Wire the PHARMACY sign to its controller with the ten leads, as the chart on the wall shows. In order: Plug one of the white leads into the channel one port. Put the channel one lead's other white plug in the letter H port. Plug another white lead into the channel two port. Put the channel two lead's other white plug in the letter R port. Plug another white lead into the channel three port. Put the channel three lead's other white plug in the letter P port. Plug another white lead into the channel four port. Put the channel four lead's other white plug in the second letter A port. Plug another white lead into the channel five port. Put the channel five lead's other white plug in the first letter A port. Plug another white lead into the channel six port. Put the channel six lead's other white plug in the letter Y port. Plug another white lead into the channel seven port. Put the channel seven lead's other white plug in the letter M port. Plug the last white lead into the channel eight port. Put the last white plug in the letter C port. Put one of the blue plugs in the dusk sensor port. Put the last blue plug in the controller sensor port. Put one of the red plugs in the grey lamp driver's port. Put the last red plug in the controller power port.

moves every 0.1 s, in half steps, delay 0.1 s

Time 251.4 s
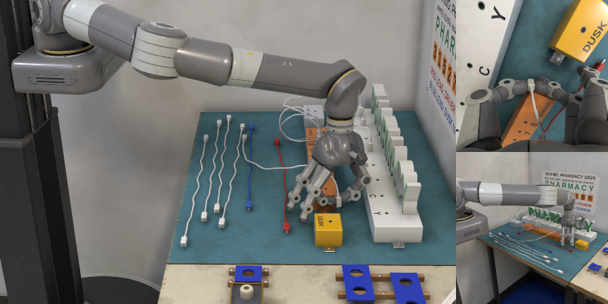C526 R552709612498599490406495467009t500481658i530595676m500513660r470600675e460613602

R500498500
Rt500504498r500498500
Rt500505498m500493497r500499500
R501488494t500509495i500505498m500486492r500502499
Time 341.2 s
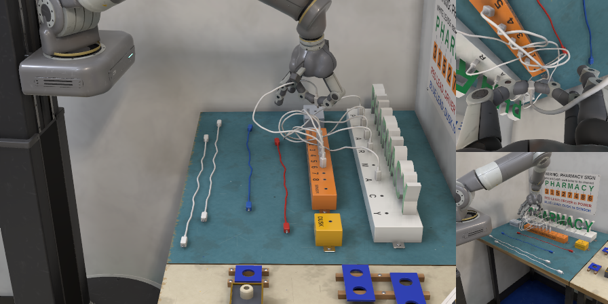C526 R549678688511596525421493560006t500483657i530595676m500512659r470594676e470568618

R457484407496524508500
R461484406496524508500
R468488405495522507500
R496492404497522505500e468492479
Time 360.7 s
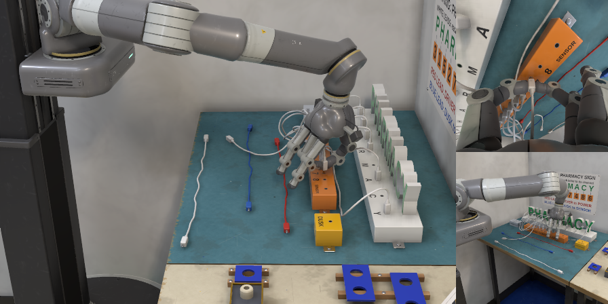C526 R548700640488599511411494455006t500483657i530600674m500512659r470595676e467602603

hold
hold
R500510500
R500518500
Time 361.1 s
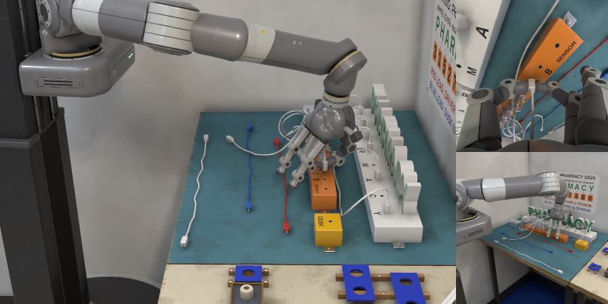C526 R548701640488599511411494455006t500483657i530600674m500512659r470595676e467602603

R500524500
R500526500
hold
R499512498
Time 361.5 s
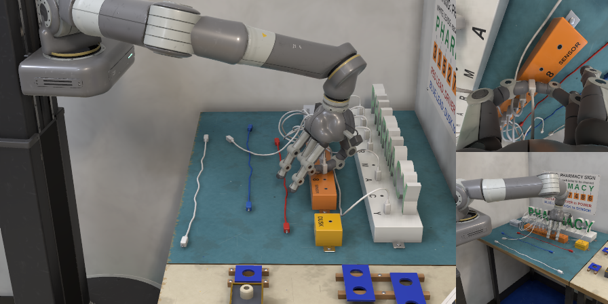C526 R548703640488599511411495455007t500483656i530600674m500513659r470595676e467603603

R500504500
R500496500
R500494500
hold
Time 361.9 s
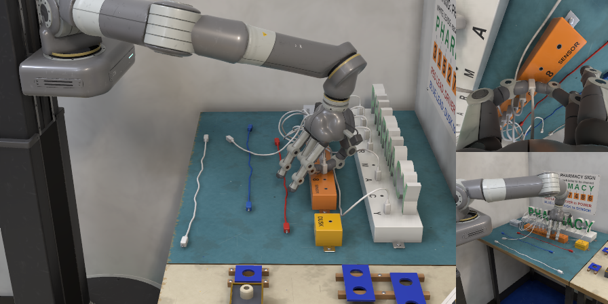C526 R548703640488599511411494455006t500483657i530600674m500513659r470595676e467602603

hold
Rt500515492i500502499m500477486r500502499
Rt500507496i500511493m500489493r500514492
Rt500497500i500514491m500503499r500523486
Rt500494501i500520485m500508501r500518489
Rt500493501i500516488m500509501r500516489
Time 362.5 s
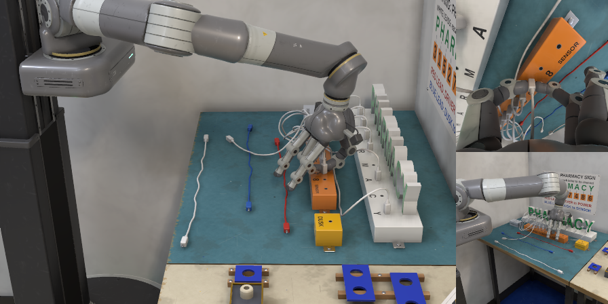C526 R548702640488599511411494455008t500482658i530609669m500514660r470608670e467602603

Rt500494500r500510492
Rm500502500
hold
hold
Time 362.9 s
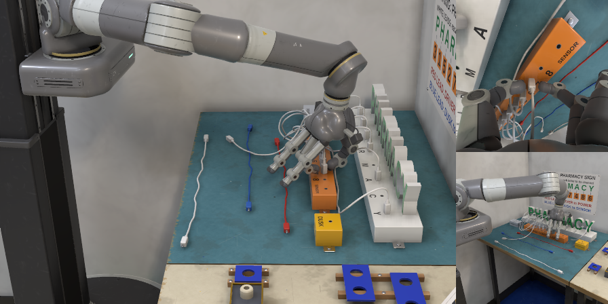C526 R548702640488599511411494455023t500476658i530624657m500522660r470625657e467602603

hold
R500472500e495488497
R500442500500500497500t500500501e484472490
R503422498507502487500t500501500e463464473
R506414498515504473500t500502500e434466452
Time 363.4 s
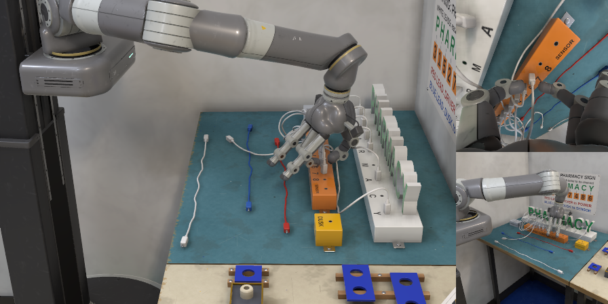C526 R548696640489599511411495455024t500475658i530624657m500521660r470625657e466599602

R509412495519506462500e412480440
R512414496524508456500e398504435
R514416499527508453500e397520441
R511418501524508453500e399528450
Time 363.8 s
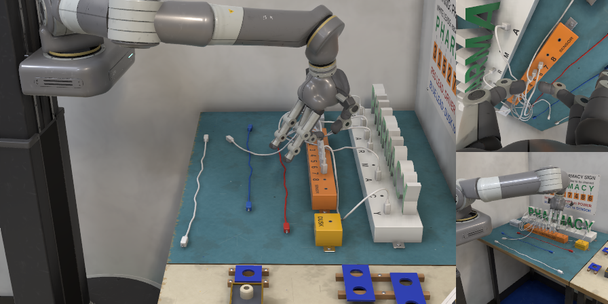C526 R551677640516596524412525460022t500476658i530625657m500521660r470625657e448595590

R495424517519508460500e408526461
R477440536515506470500
R457474559501502492500
R443508573489498511500
